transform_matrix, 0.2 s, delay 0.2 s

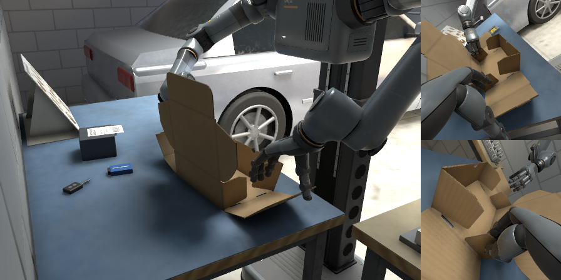R 506 -43 859, 37 11 -92, -5 99 10, 0, tips 15 38 123, 24 51 125, 6 53 125, -14 66 125. L 467 316 913, 0 -2 -100, -13 99 -2, 96, tips 17 13 122, 29 -106 123, 6 -107 125, -18 -107 121. Base. Camera 975 832 1306, -49 -79 -38, -85 53 -1
right matrix: -0.926 -0.047 0.374 0.506 -0.006 0.994 0.109 -0.043 -0.377 0.099 -0.921 0.859; gripper: 0.000; thumb: 0.015 0.038 0.123; index: 0.024 0.051 0.125; middle: 0.006 0.053 0.125; ring: -0.014 0.066 0.125
left matrix: -0.992 -0.129 -0.002 0.467 -0.129 0.991 -0.017 0.316 0.004 -0.017 -1.000 0.913; gripper: 0.096; thumb: 0.017 0.013 0.122; index: 0.029 -0.106 0.123; middle: 0.006 -0.107 0.125; ring: -0.018 -0.107 0.121
base: 0.000 0.000 0.000

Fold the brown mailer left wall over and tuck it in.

right matrix: -0.930 -0.046 0.366 0.506 -0.007 0.994 0.105 -0.045 -0.369 0.095 -0.925 0.854; thumb: 0.021 0.058 0.115; index: 0.023 0.039 0.120; middle: 0.006 0.044 0.121; ring: -0.015 0.066 0.125
left matrix: -0.991 -0.137 -0.002 0.467 -0.137 0.990 -0.018 0.404 0.004 -0.017 -1.000 0.905; middle: 0.006 -0.106 0.125
